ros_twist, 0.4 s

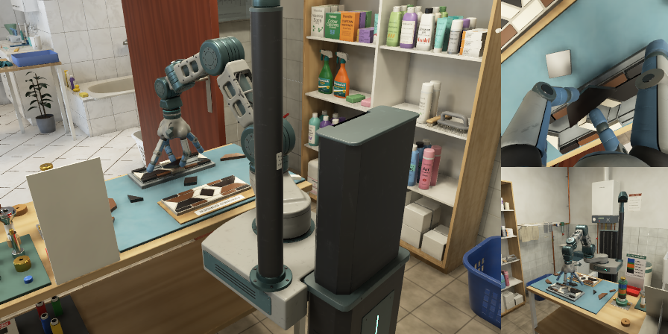R 621 -54 922, 0 0 -100, 100 9 0, 29, tips 0 -24 158, 115 0 146, 0 24 157, -108 0 150. Base. Camera -563 653 1510, 68 -60 -42, -67 -74 -3

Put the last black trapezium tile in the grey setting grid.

twist: {linear: {x: 0.121, y: -0.170, z: -0.003}, angular: {x: 0.00, y: 0.00, z: -0.39}}
gripper: {position: 0.014}
thumb: {thumb_x: 0.000, thumb_y: 0.000, thumb_z: 0.000}
index: {index_x: 0.000, index_y: 0.000, index_z: 0.000}
middle: {middle_x: 0.000, middle_y: 0.000, middle_z: 0.000}
ring: {ring_x: 0.000, ring_y: 0.000, ring_z: 0.000}
cmd_vel: {linear: {x: 0.000, y: 0.000}, angular: {z: 0.000}}
